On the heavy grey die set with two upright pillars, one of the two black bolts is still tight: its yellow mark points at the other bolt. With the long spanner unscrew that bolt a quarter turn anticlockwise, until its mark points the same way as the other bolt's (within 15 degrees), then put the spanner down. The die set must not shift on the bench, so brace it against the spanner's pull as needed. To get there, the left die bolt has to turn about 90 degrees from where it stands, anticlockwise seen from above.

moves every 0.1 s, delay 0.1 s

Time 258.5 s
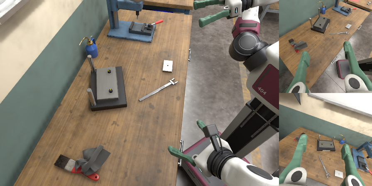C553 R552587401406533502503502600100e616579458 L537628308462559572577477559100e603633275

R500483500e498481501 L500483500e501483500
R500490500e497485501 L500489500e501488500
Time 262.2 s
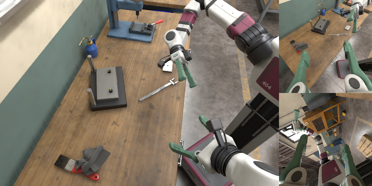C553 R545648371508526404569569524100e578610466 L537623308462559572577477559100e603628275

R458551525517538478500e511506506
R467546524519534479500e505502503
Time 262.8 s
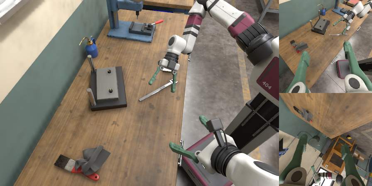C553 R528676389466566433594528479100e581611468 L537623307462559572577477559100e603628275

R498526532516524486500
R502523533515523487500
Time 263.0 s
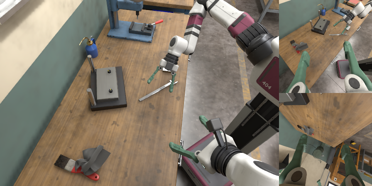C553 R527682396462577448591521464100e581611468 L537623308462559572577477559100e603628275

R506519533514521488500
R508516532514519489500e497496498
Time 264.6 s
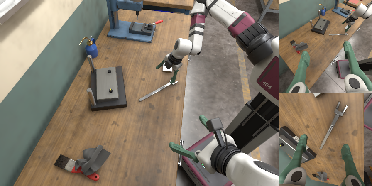C553 R537695425476597508563522425100e584619469 L537623307462559572577477559100e603628275

R495521497497503494500
R491530498496505491460
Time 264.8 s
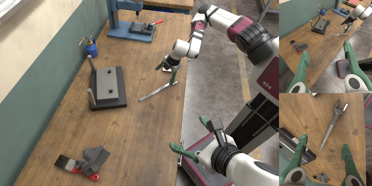C553 R536698426479598507562519424095e587635468 L537623308462559572577477559100e603628275

R489537495495507489460
R489539494495507488460
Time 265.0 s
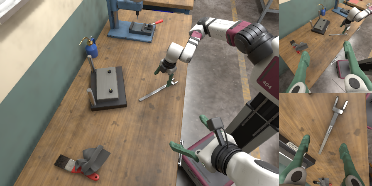C553 R534706425488599504560510420079e588650462 L537623308462559572577477560100e603628275

R492537494497505490464
R495533496498504494500
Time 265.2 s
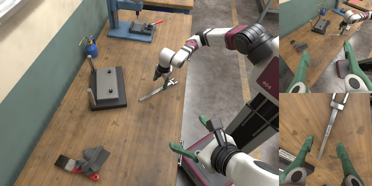C553 R532715423497600501557502418061e587660455 L536623307462559572577477560100e603628275

R498526499499502497500
R499519500
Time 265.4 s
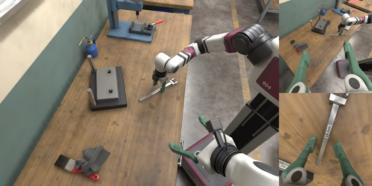C553 R531721423500600500556500417043e587665450 L536623307462559572577477560100e603628275

R500512501
R500507501
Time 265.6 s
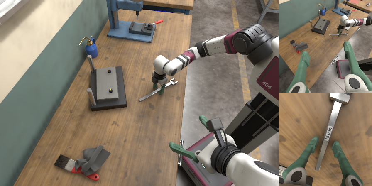C553 R531724423500600500556500417042e588667448 L537623308462559572577477559100e603628275

hold
R500505501500501500500
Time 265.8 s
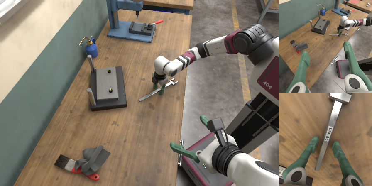C553 R531724423500600500556500417042e588667448 L537623307462559572577477559100e603628275

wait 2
R500503501
R500502501500501500490
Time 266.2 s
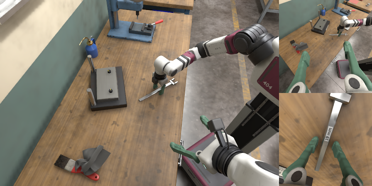C553 R531724423500600500556500417042e588667448 L537623307462559572577477559100e603628275

R500502501500501500490
R500502501500501500490
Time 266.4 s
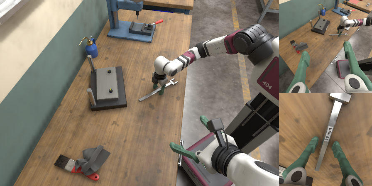C553 R531724423500600500556500417042e588667448 L537623307462559572577477559100e603628275

hold
hold
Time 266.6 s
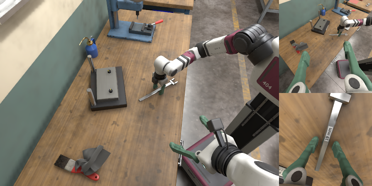C553 R531724423500600500555500417042e588667448 L537623307462559572577477559100e603628275

R500502501500500500490
R499501501500500500467
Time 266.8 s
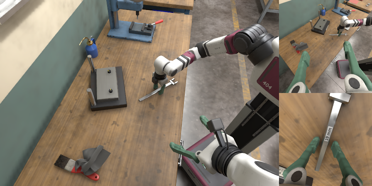C553 R531724423500600500555500417033e588667448 L537623307462559572577477559100e603628275

hold
hold
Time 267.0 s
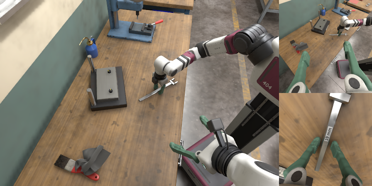C553 R531724423500600500555500417032e588667448 L537623307462559572577477559100e603628275

hold
hold
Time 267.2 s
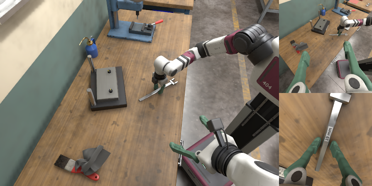C553 R531724423500600500555500417020e588667448 L537623308462559572577477559100e603628275

hold
hold
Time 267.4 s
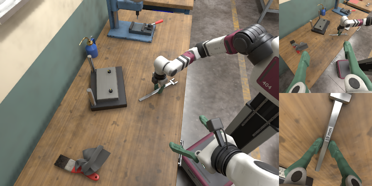C553 R531724423500600500555500417019e588667448 L537623308462559572577477559100e603628275

hold
hold
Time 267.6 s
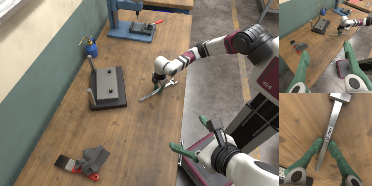C553 R531724423500600500555500417019e588667448 L537623308462559572577477559100e603628275

R500496500
R500491500
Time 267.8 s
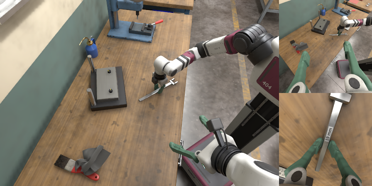C553 R531724423500600500555500417019e588667449 L537623308462559572577477559100e603628275

R500481500
R500472499501499501500
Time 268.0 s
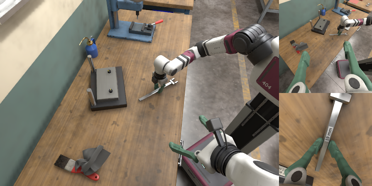C553 R531722423500600500555500417019e587664451 L536623308462559572577477559100e603628275

R497470496501495502500
R494474493501492503500
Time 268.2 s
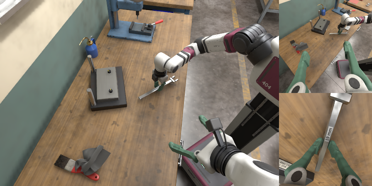C553 R531715423498600501556501417019e585659454 L536623308462559572577477559100e603628275

R490483490502488505500
R487490487503485507500
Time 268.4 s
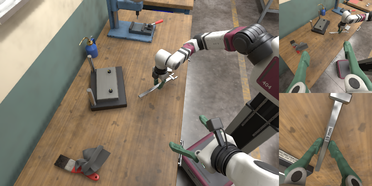C553 R528709420494600502565505424019e583659454 L537623308462559572577477559100e603628275

R485493486503484507500
R486493486503484507500
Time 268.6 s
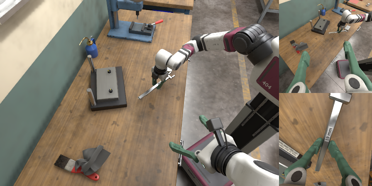C553 R526708418490599503571509430019e582662450 L536623308462559572577477559100e603628275

R486494485504483507500
R486494485504483506500
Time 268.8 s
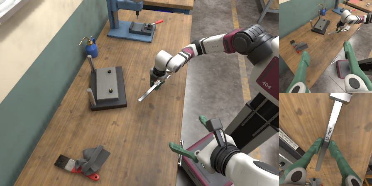C553 R522707415484599503579515441019e581666445 L536623308462559572577477559100e603628275

R486494485503483505500
R486494485503483505500
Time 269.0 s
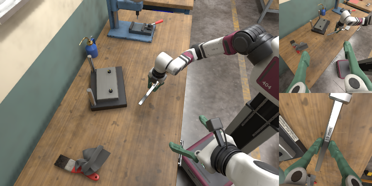C553 R519706411480598504586520452019e580669441 L537623308462559572577477560100e603628275

R486494485504483504500
R486494484504483503500
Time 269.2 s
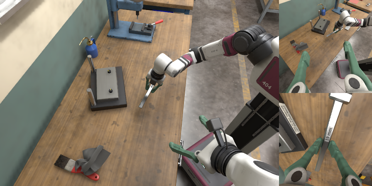C553 R516705408476597503591524465019e578671437 L536623308462559572577477560100e603628275

R486495484504483503500
R486496484504482502500
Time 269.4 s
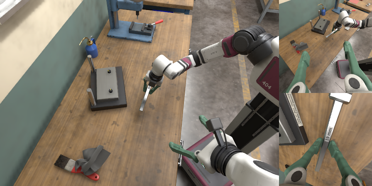C553 R513704405474596503594526478019e576672432 L536623308462559572577477560100e603628275

R486496484504482500500
R486496484504483499500
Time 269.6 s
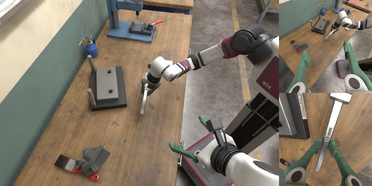C553 R509703401473596502596528492019e573673427 L536623308462559572577477560100e603628275

R487497484504483498500
R487497485504482498500
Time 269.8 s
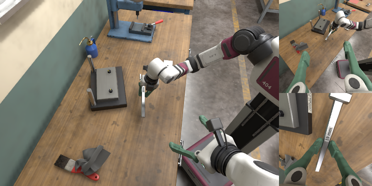C553 R506703398474596502596526506019e570673422 L536623308462559572577477560100e603628275

R487497485503483497500
R487497485503483496500
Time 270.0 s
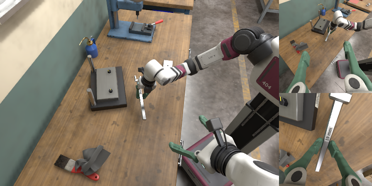C553 R503703394476597501595524520019e567672418 L536623308462559572577477560100e603628275

R488498485504483495500
R488498485504483494500
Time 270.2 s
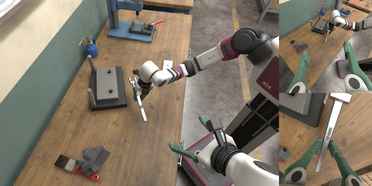C553 R500702391480598500592519534019e563670413 L536623308462559572577477560100e603628275

R488498485503483494500
R488498485503484494500
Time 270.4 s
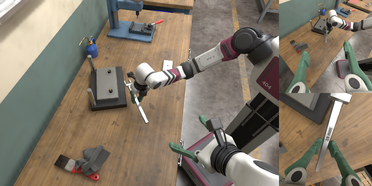C553 R497702388485599501588513546019e559667408 L536623308462559572577477560100e603628275

R488499486503485493500
R488500487502486493500
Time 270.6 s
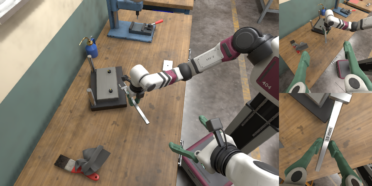C553 R494702384490599501582508557019e555663402 L536623308462559572577477560100e603628275

R488503487500491494500
R489505488499496496500
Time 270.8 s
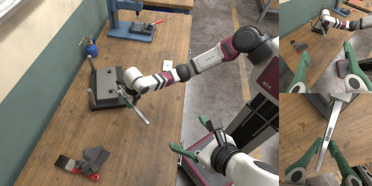C553 R491703381496600501576502565019e551658396 L536623308462559572577477560100e603628275

R492505492499501498500
R494504496499503499500
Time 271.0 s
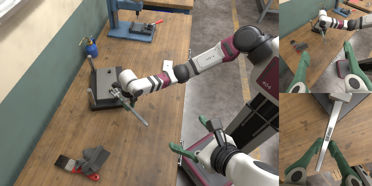C553 R489705379499600500575500566019e549655393 L536623307462559572577477560100e603628275

hold
R500499500500501500500
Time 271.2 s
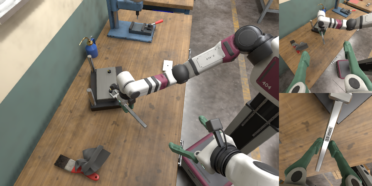C553 R488706378500600500577500564019e548654392 L536623307462559572577477560100e603628275

hold
hold
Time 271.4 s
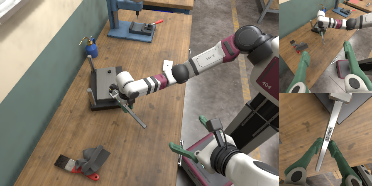C553 R488706378500600500577500564019e548653392 L536623308462559572577477559100e603628275

hold
hold
R498501503
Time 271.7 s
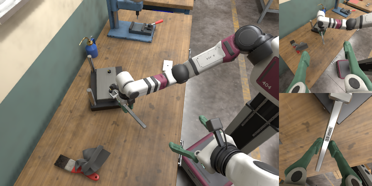C553 R488706378500600500577500564019e548653392 L536623308462559572577477559100e603628275

R496503506
R493502508
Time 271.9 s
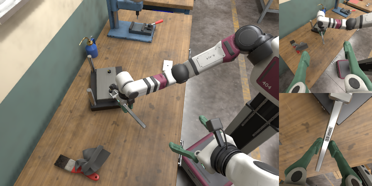C553 R487707379500600500577500564019e547652391 L536623308462559572577477559100e603628275

R491501510
R491500511
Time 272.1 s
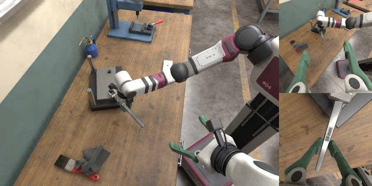C553 R485707382500600500577500564019e546650391 L537623308462559572577477559100e603628275

R491500510
R493499508
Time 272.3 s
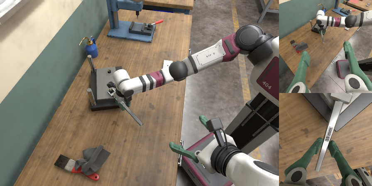C553 R483708384500600499577500564019e544646390 L536623308462559572577477559100e603628275

R496498507500499501500
R502499510501492501500
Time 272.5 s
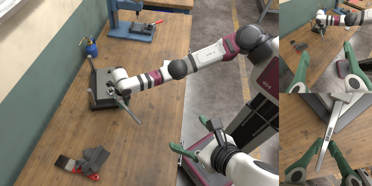C553 R483708385501600499577500564019e543645390 L537623307462559572577477560100e603628275

R507499515501485501500
R509499518500481501500
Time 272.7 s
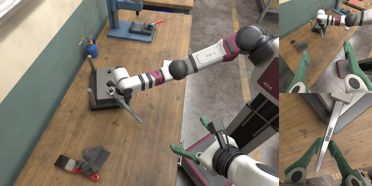C553 R485707387500600500570500571019e546650395 L537623307462558572577477559100e603628275

R509499519500482501500
R505500515501488500500
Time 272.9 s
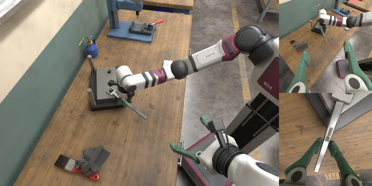C553 R487707389499600498561502579019e548655400 L537623307462558572577477559100e603628275

hold
hold
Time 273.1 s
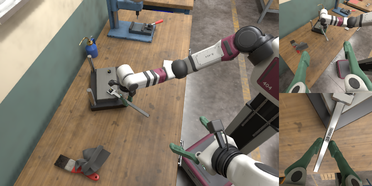C553 R487707390500600499558501581019e548655401 L537623307462558572577477559100e603628275

hold
R500501509501498500510
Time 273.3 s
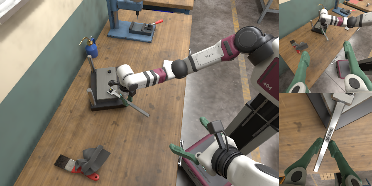C553 R488707390500600499558501582019e548655401 L537623307462558572577477559100e603628275

R499501508501498500508
hold
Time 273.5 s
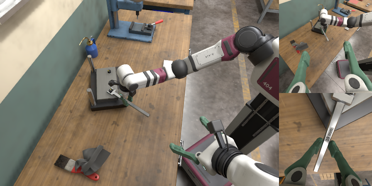C553 R488707390500600499558501582019e548655401 L537623307462558572577477559100e603628275

R499500508
hold
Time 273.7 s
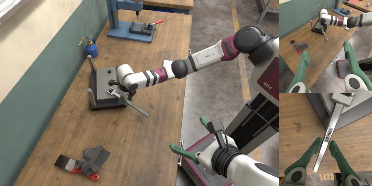C553 R487707391500600499557501582028e548655401 L536623307462559572577477559100e603628275

R501501503
R503500502
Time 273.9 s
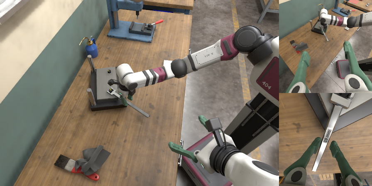C553 R487708391500600499557501582028e548655401 L536623308462559572577477559100e603628275

R507500500502500502500
R513502495503500503500
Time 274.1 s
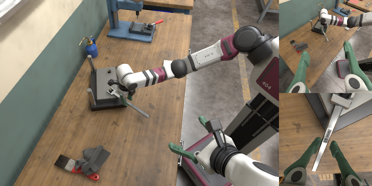C553 R487707391498600500557501582028e549656402 L536623307462559572577477559100e603628275

R521503489505500505500
R527503485506501507500
